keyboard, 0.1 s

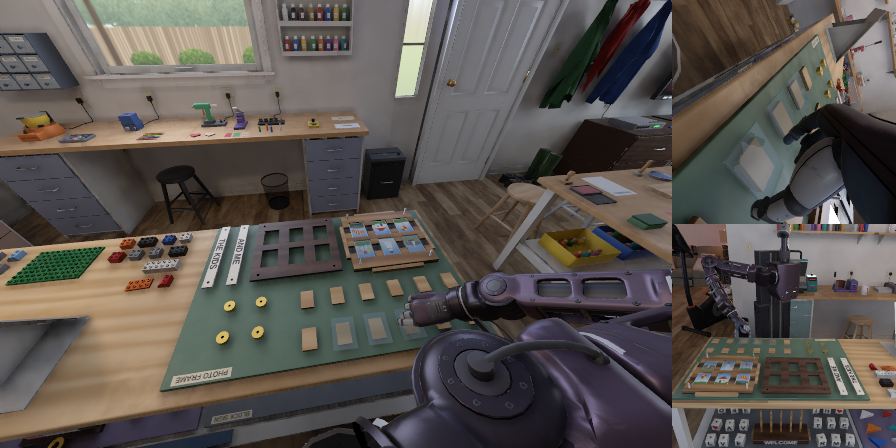R 185 516 256, -7 92 40, -99 0 -17, 43, tips 12 1 104, 13 77 105, 5 36 62, -8 34 56, -18 33 50. Base. Camera 566, 0 65 76, 100 0 0

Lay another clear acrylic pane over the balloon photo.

> w1
